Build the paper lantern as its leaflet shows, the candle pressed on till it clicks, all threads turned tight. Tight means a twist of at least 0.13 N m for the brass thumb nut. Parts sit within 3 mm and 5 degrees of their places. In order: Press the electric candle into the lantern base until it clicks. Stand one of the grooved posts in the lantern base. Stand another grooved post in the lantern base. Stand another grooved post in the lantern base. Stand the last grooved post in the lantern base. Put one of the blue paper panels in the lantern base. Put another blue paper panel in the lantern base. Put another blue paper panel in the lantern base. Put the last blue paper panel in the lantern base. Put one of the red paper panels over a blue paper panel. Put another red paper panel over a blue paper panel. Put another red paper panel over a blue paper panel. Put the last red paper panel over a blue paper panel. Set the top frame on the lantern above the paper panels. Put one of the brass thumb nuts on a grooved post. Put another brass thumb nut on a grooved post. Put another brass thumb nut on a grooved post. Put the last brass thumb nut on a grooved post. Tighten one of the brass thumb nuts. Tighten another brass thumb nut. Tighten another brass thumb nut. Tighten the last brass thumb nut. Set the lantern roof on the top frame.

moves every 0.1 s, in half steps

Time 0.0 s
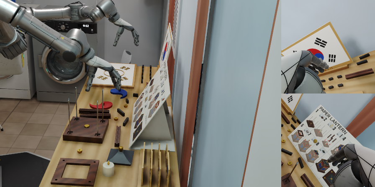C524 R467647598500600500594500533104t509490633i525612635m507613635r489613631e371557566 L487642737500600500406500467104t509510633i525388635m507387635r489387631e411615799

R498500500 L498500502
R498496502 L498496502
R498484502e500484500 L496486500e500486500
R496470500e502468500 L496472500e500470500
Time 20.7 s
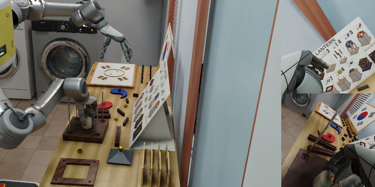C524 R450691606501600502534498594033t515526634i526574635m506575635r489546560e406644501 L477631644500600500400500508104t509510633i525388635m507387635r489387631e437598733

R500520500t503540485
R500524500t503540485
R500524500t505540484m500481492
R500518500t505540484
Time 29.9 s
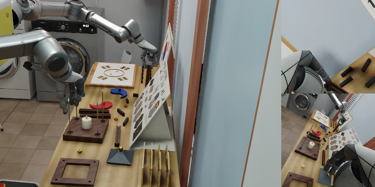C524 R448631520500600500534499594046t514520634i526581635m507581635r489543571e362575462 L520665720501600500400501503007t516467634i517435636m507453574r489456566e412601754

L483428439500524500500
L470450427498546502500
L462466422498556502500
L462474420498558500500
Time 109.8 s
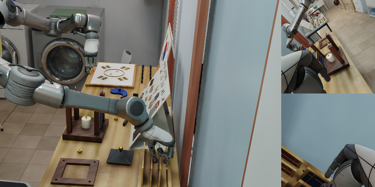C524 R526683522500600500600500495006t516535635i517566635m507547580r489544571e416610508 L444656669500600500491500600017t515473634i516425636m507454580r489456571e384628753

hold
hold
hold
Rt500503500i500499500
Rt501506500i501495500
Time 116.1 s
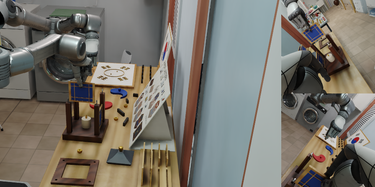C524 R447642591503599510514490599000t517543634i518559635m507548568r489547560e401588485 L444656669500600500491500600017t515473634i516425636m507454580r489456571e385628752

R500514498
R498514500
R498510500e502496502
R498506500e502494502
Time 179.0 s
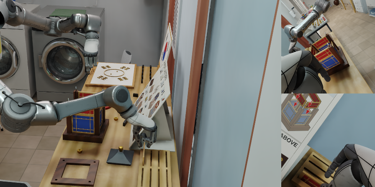C524 R513686553500600501600500495005t516535634i517566635m507547580r489543571e407638516 L444656669500600500491500600017t515473634i516425636m507454580r489456571e384627753

hold
hold
R498514502
R498528502
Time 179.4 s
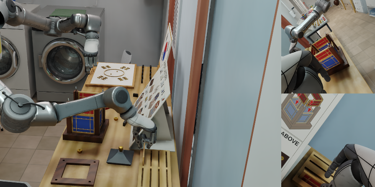C524 R513688553500600500600500495005t516535634i517566635m507547580r489543571e406639516 L444656669500600500491500600017t515473634i516425636m507454580r489456571e384627753

R498532502
R498528502
R498518500
hold
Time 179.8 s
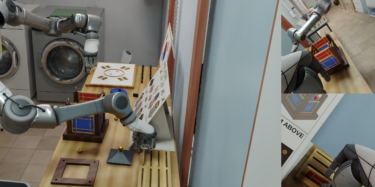C524 R513693553500600500600500495005t516535634i517566635m507547580r489543571e406641518 L444656669500600500491500600017t515473634i516425636m507454580r489456571e384627753

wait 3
Rt500501500i500499500
Rt501504500i500496500
hold
Rt501504500i500496500
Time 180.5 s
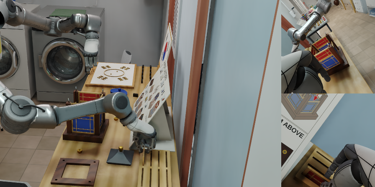C524 R513693553501600500600499495001t517538634i517563635m507547580r489543571e406641518 L444656669500600500491500600017t515473634i516425636m507454580r489456571e384627753

R498500498500500498500t500504500i500496500
R498500500500500494500i501496500
R496500500500500492500t501504500i501495500
R496498498500500492500t500501500i500499500
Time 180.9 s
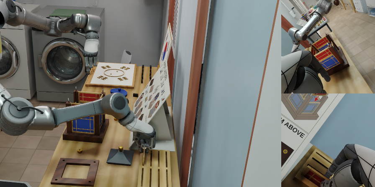C524 R513693553505600500600495495000t517541635i518560636m507547580r489543571e404642517 L444656669500600500491500600017t515473634i516425636m507454580r489456571e384627753

R498484498500500494500t500505498i500495498m500500499r500500499
R496466502500498498500t501509496i501491496m500500496r500500497e503484484
R488446509500488500500t501511496i502489496
R477430515500474500500t501510496m500500496r500500497
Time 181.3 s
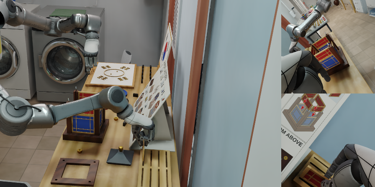C524 R511683554507600500600493502000t517542634i518559635m507547577r489543569e404640513 L445656669500600500491500600017t515473634i516425636m507454580r489456571e385627753

R463432524498460502500t501510497m500500497r500500497
R452442532498448504500t501510497m500500497r500500497
R448448537500442504500t501510497m500500497r500500497
R448448537500440504500
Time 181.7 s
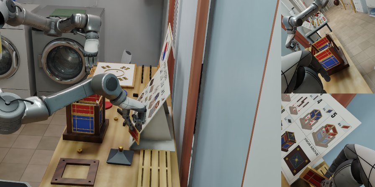C524 R501671561506600500592495540000t517542634i518559635m507547573r489543565e402632503 L444656669500600500491500600017t515473634i516425636m507454580r489456571e384627753

R448446537500440504500t501510497m500500497r500501497
R448446537500440504500
R448446537498440504500t501510497m500500497r500501497
R446446539498440504500
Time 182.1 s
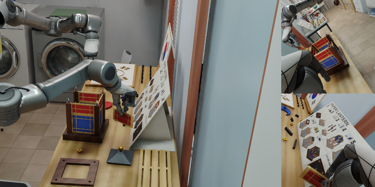C524 R490659569504600500565497576000t517542634i518559635m507547570r489545562e403621496 L444656669500600500491500600017t515473634i516425636m507454580r489456571e385627753

R446446539500440506500t501510496m500501498r500501498
R448448537500440506500
R448450537500440504500
R448456539500440504500
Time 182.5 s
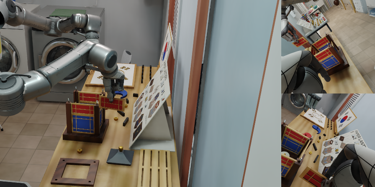C524 R478648577502600500526499597000t517542634i518559635m507548569r489545560e407612496 L444656669500600500491500600017t515473634i516425636m507454580r489456571e385627753

R448464539500440504500
R448472539500440504500
R448482539500440506500
R448492539502440506500
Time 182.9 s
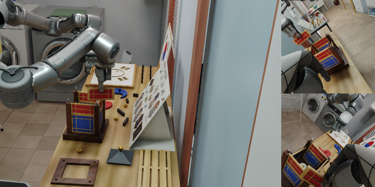C524 R468643584500600501486499599000t517542634i518559635m507548569r489545560e412608501 L444656669500600500491500600017t515473634i516425636m507454580r489456571e385627753

R448496539502440504500
R446500539502440504500
R446500539502440504500
R448500539502440504500e528494545
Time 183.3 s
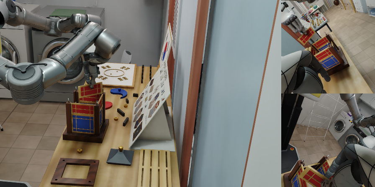C524 R456642592498600502445497583000t517542634i518559635m507548569r489545560e417609510 L444656669500600500491500600017t515473634i516425636m507454580r489456571e385627753

R448500539502442504500
R448500539500442504500
R448502539502440502500
R448502539502440502500e528474551
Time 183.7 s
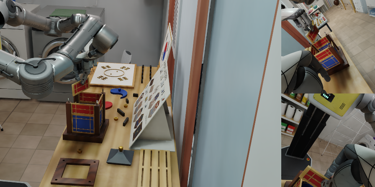C524 R444643601496600502411495546000t517542634i518559635m507548569r489545560e423608520 L444656669500600500491500600017t515473634i516425636m507454580r489456571e385627753

R448500537500442504500e530450549
R450502534500446504500e528442547
R463514526502460502500e520458537
R479524513502476502500e509486522
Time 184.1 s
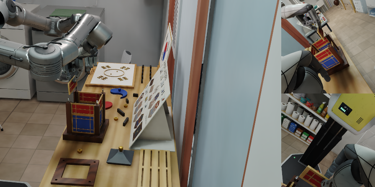C524 R435644608494600501401494513000t517542634i518559635m507548568r489545560e428598529 L444656669500600500491500600017t515473634i516425636m507454580r489456571e385627753

R490518504
R496506500500498500500
hold
hold
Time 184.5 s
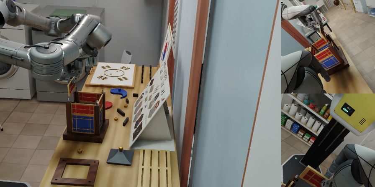C524 R434646608494600501401494510000t517542634i518559635m507548568r489545560e429598531 L444656669500600500491500600017t515473634i516425636m507454580r489456571e385627753

R500512500502502506500
R502524500502502510500
R502530500
R500530500500502502500
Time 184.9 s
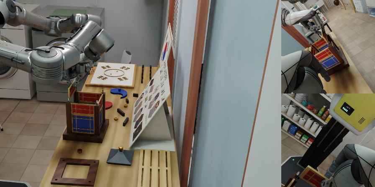C524 R435651608489599502401489511000t517542634i518559635m507548569r489545560e428602532 L445656669500600500491500600017t515473634i516425636m507454580r489456571e385627753

R498524500
R498514498
R498508498
hold
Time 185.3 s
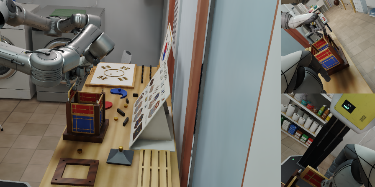C524 R435653609489599502401488512000t517542634i518559635m507548568r489545560e428604532 L444656669500600500491500600017t515473634i516425636m507454580r489456571e385627753

hold
hold
R498520498
R498538498
R498544498
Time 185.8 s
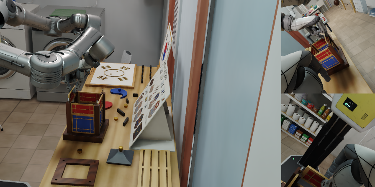C524 R435658608488599502401488512000t517542634i518559635m507548568r489545560e427606532 L444656669500600500491500600017t515473634i516425636m507454580r489456571e385627753

R498542498
R496536498502500500500
R498524498
R498512500
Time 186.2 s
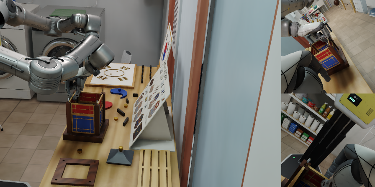C524 R435665608488599502401488512000t517543634i518559635m507548568r489545560e426611533 L444656669500600500491500600017t515473634i516425636m507454580r489456571e385627753

hold
Rt501509498i502489496m500500499r500501500
hold
R498502498
hold
R498502500
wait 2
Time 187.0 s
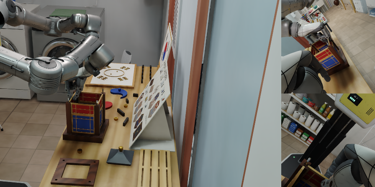C524 R435665608488599503401488512000t517543634i518559635m507548568r489546560e426611533 L444656669500600500491500600017t515473634i516425636m507454580r489456571e385627753

R498502498
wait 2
Ri501490496
Rt501504498i501495498
Rt500499500i501500500
Ri500501500
R496500498
R496488498t500499500i500501500
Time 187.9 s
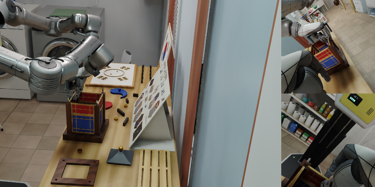C524 R435665608488599503401488512000t517541634i518560635m507548568r489546560e426611532 L444656669500600500491500600017t515473634i516425636m507454580r489456571e385627753

R498474498t500499500i500502500
R498466500t499495500i499506500m500500501r500499501
R498468500t499495500i499505500m500499505r500498505
R498480498r500497507
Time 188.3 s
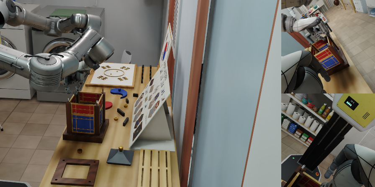C524 R435658608489599503401489512005t516536634i517566635m507548571r489545563e427608532 L444656669500600500491500600017t515473634i516425636m507454580r489456571e385627753

R498494498m500499508r500498507
Rm500500505r500499506
Rm499501504r500500504
Rm499500502 L498500498
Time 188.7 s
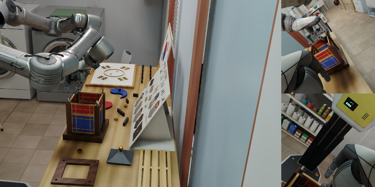C524 R435657608488599503401488512006t516535634i517566636m507548577r489543570e427607532 L444656669500600500491500600017t515473634i516425636m507454580r489456571e385627753

R498494498m500500502e500488502 L498492498e502492498
R498478498m500500502e500474502 L498476498e502476498
R498462500i499500500m500500502e500460502 L498462500e502460500
R496452500m500500502e502454502 L496452500e504454500
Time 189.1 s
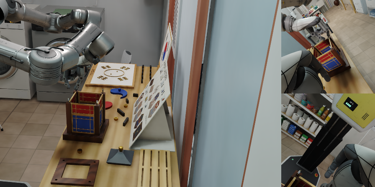C524 R435651608488599503401488512006t516535634i517566636m507547579r489543571e427602532 L445649669500600500491500600017t515473634i516425636m507454580r489456571e385622753

R498448498e502454500 L498448498e506454500
R498456498e500458500 L498456498e504458500
R498464498e500460502 L498462498e502460500
R498464498e500460502 L498464500e502462498
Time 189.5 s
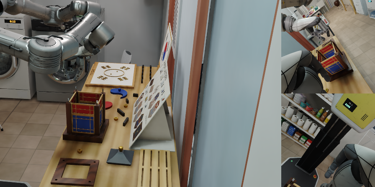C524 R435641608488599503401488512006t516535634i517566636m507547580r489543571e427592532 L445639669500600500491500600017t515473634i516425636m507454580r489456571e385612753

R498462498e500460502 L498462500e502462498
R498466498e500464502 L498468498e500464498
R498480498e498474502 L498480498e498474498
hold
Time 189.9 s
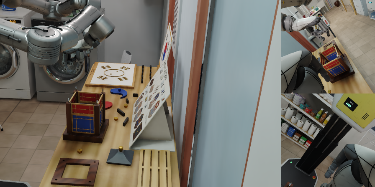C524 R435635608488599503401488512006t516535634i517566636m507547580r489543571e427585532 L445633669500600500491500600017t515473634i516425636m507454580r489456571e385605753

R498502500
hold
hold
hold
Rt500499500i500502500
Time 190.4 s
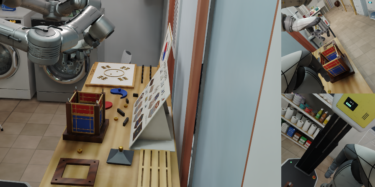C524 R435635608488599503401488512006t516535634i517566636m507547580r489543571e427585532 L445634669500600500491500600017t515473634i516425636m507454580r489456571e385605753

Rt498491502i499512502
Rt496475502i499528502
Rt494463500i499536500
Rt495465497i501533497
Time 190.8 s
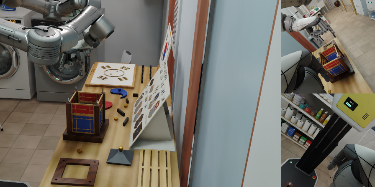C524 R435635608488599503401488512042t512512637i515593638m507547580r489543571e427585532 L445633669500600500491500600017t515473634i516425636m507454580r489456571e385605753

Rt497478496i501519496
hold
hold
hold
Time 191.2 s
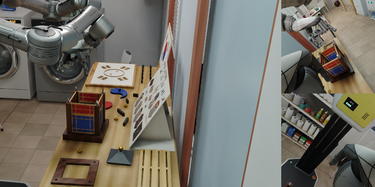C524 R435635608488599503401488512071t509490633i516608636m507547580r489543571e427585532 L445633669500600500491500600017t515473634i516425636m507454580r489456571e385605753

R499510482500506500500t501505501i499500500
R502522464498516498500t502509501i500496500
R505536440498528498500t502511501i500493500
R508548420498536498500t502511500i500491499
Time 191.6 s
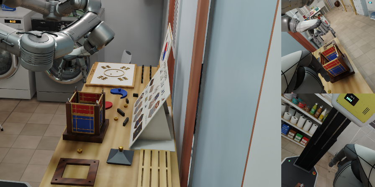C524 R436640601489599503403489524060t510499634i516603636m507547580r489543571e424587523 L445634669500600500491500600017t515473634i516425636m507454580r489456571e385605753

R510554409498540498500t502511497i500491498
R510556409498540498500t502510494i500491495e446516413
R508556410498540498500t502510491i500490492e444512419
R510556409498542498500t502509491i500490490e440512425
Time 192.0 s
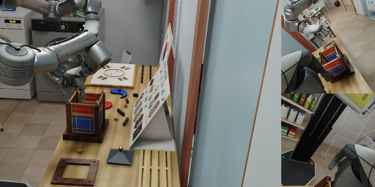C524 R439653579492600504417491556037t513515627i516587629m507547580r489543571e412591504 L445633669500600500491500600017t515473634i516425636m507454580r489456571e385605753

R510554409498542496500t501505495i500490493
R510554409496540496500t501503497i500496496
R510556409496540498500i500497499
R510556411498540496500
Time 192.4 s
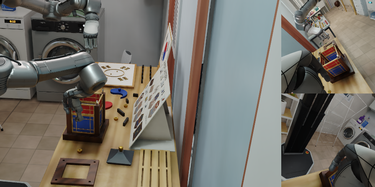C524 R443665559494600504439494579029t514519622i517580623m507547580r489543571e399594490 L445633669500600500491500600017t515473634i516425636m507454580r489456571e385605753

R510554411498540496500t500502500i500499500
R510554411496542496500t500503500e450504462
R510556409496542496500i501497499m500500499e452502466
R510556409498540496500t500499500i500499500m500499500
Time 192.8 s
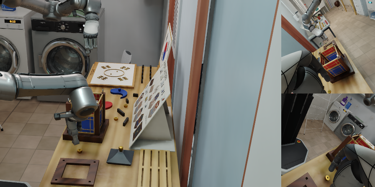C524 R446677539497600503467496594026t515521622i517578623m507547580r489543571e388596481 L445633669500600500491500600017t515473634i516425636m507454580r489456571e385605753

R510554411498540496500t500501500i500499500
R510556413496540496500i499502501m500500501
R510560419496538498500t500501500i500501500
R508560428496534498500m500501500
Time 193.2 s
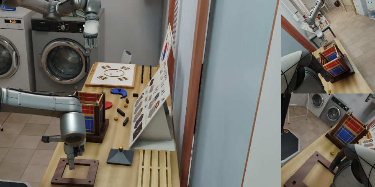C524 R449690520499600501496499600026t515522622i517579624m507547581r489543571e380600478 L445633669500600500491500600017t515473634i516425636m507454580r489456571e385605753

R504554456498522496500
R501546484e500520510
R500526498498502498500e506508508
hold
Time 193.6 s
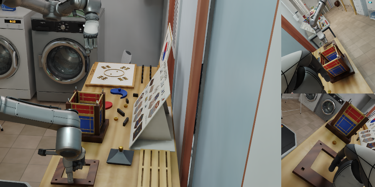C524 R449698516500600501503499600026t515522622i517579623m507547580r489543571e378604479 L445633669500600500491500600017t515473634i516425636m507454580r489456571e385605753

R498500502
L496502500
hold
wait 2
R500500502
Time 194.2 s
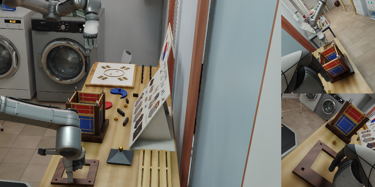C524 R449698516500600500503500600026t515522622i517579623m507547580r489543571e378604479 L444634669500600500491500600017t515473634i516425636m507454580r489456571e384605753

hold
hold
hold
R498516502
R500532500
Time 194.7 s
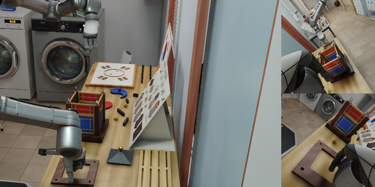C524 R450698516500600500503500600026t515522622i517579623m507547580r489543571e379605480 L444634669500600500491500600017t515473634i516425636m507454580r489456571e384605753

R500538500
R498534502
R498522502
hold
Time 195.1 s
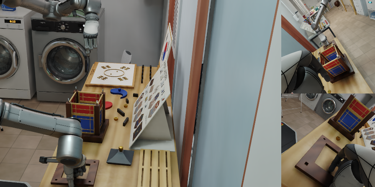C524 R450706517500600500503500600026t515522622i517579623m507547580r489543571e380609483 L445634669500600500491500600017t515473634i516425636m507454580r489456571e385605753

hold
R498502498500500500500
Rt500502500i500499501
Rt501505500i500495501
